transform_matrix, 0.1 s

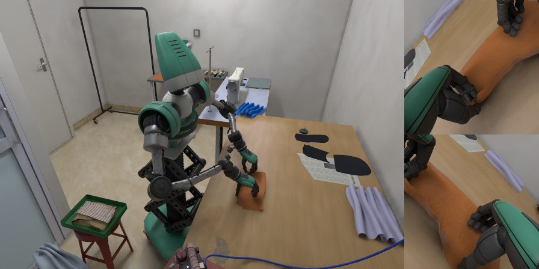R 462 -104 820, 9 4 -100, 92 37 10, 65, tips 8 -8 124, 21 73 125, 4 72 125, -13 73 122, -28 75 110. L 428 66 817, 0 0 -100, -99 16 0, 9, tips 15 -33 124, 21 -57 125, 4 -57 125, -12 -52 122, -27 -54 109. Base. Camera 613 -1075 1731, -33 80 -51, 93 38 -1
right matrix: -0.371 0.924 0.089 0.462 0.929 0.369 0.039 -0.104 0.003 0.097 -0.995 0.820; gripper: 0.065; thumb: 0.008 -0.008 0.124; index: 0.021 0.073 0.125; middle: 0.004 0.072 0.125; ring: -0.013 0.073 0.122; little: -0.028 0.075 0.110
left matrix: -0.165 -0.986 -0.002 0.428 -0.986 0.165 -0.004 0.066 0.004 0.001 -1.000 0.817; gripper: 0.009; thumb: 0.015 -0.033 0.124; index: 0.021 -0.057 0.125; middle: 0.004 -0.057 0.125; ring: -0.012 -0.052 0.122; little: -0.027 -0.054 0.109
base: 0.000 0.000 0.000

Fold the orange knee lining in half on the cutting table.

right thumb: 0.008 -0.008 0.123
left gripper: 0.007; thumb: 0.015 -0.036 0.124; index: 0.021 -0.056 0.125; middle: 0.004 -0.056 0.125; little: -0.027 -0.053 0.109
